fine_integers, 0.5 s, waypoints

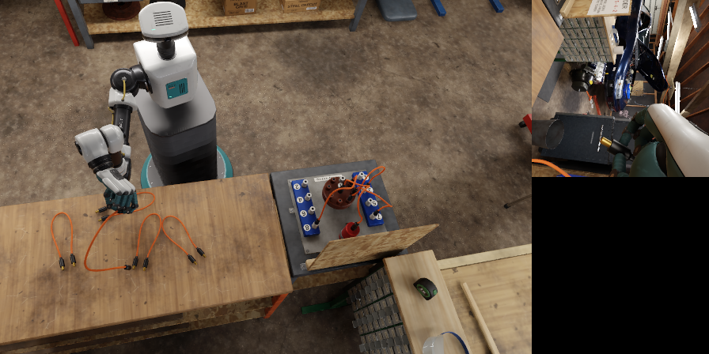R 578 -356 1251, 65 -44 -62, 65 74 16, 2, tips 18 35 105, 18 60 108, 7 45 62, -10 43 56, -22 41 51. Base. Camera 1107 -261 2387, -36 28 -89, 45 89 10
57773,-35624,125065,8776,20706,-2123,198,1771,3531,10547,1835,5966,10793,661,4491,6250,-979,4314,5574,-2176,4136,5115,0,0,0

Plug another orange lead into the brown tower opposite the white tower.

56061,-23067,128769,2775,20135,1162,0,2101,6211,8651,2624,2765,7891,662,4499,6251,-998,4253,5612,-2139,4137,5122,-5,15,0
